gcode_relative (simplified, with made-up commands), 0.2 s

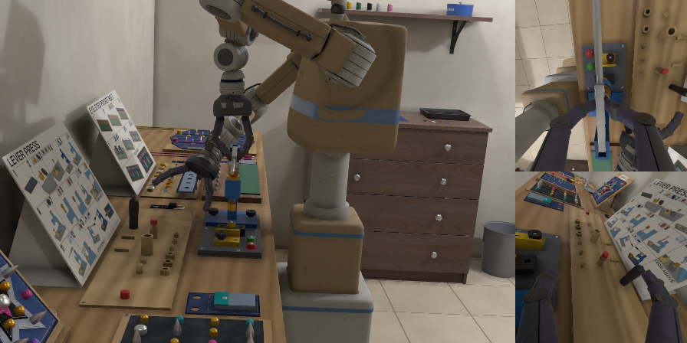R 390 64 89, 40 80 -44, 90 -26 35, 126, tips 0 -75 146, 0 74 147. L 261 135 216, -7 2 -100, 100 -1 -7, 4, tips 0 10 145, 0 -11 146. Base. Camera 251 1678 562, -3 -97 -24, -100 2 5

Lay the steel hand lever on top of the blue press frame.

T1 G91 G1 X0.0 Y-0.3 Z0.0
T2 G91 G1 X0.1 Y-3.9 Z0.0 A0.0 B0.0 C0.0 S0.0
